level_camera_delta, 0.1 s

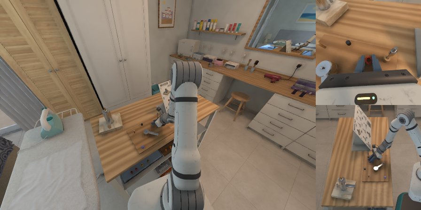R -34 658 576, -58 70 41, 58 0 82, 20. Base. Camera 683, 0 64 77, 100 0 0

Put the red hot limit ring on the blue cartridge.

R500495500499500500480 B500500500
